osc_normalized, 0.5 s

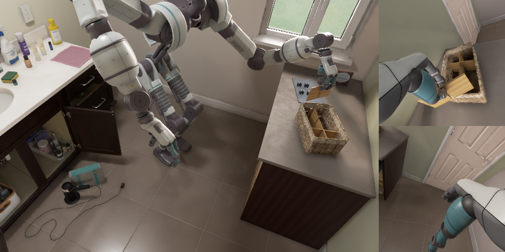R 473 -611 891, 0 0 -100, 100 0 0, 119, tips 21 -14 152, 30 130 154, 6 130 155. L 822 327 908, 8 1 -100, -87 49 -7, 1, tips 21 -47 153, 30 -67 154, 6 -69 154. Base. Camera 971 -1148 1758, -41 59 -70, 78 62 6

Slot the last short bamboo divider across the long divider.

[0.000, 0.000, 0.000, 0.000, 0.000, 0.000, -1.00, 0.000, 0.000, 0.000, 0.000, 0.000, 0.000, 0.000, 0.000, 0.000, 0.315, -0.438, -0.003, 0.022, 0.103, -0.511, 1.00, 0.006, 0.001, 0.003, 0.000, 0.000, 0.000, 0.000, 0.000, 0.000, 0.000, 0.000, 0.000]
